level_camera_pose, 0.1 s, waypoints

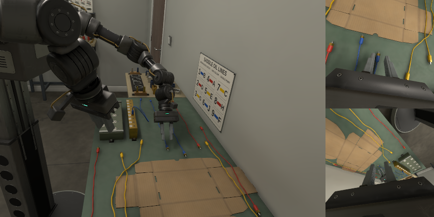R -131 307 491, 17 91 37, -91 0 41, 26. L 68 544 805, 12 78 -62, -98 -1 -19, 27. Base. Camera 1496, 4 44 90, 100 -9 0
R467577373517591537409500541026 L517636451512578438402499481027 B500500500

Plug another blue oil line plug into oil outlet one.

L517639451513573433402500481027
